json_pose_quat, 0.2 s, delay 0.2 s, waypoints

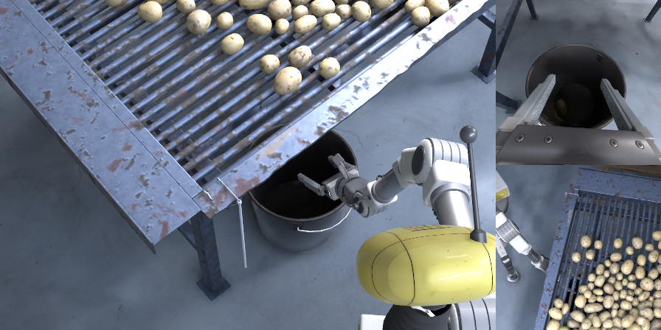R 604 252 382, 63 49 -60, 61 -79 -1, 80. Camera -406 273 2154, 49 7 -87, 9 -100 -3
{"arm": {"position": [0.604, 0.252, 0.382], "rotation": [0.148, -0.846, -0.287, -0.425], "gripper": 0.080}}

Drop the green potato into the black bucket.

{"arm": {"position": [0.601, 0.251, 0.400], "rotation": [0.147, -0.847, -0.290, -0.421]}}
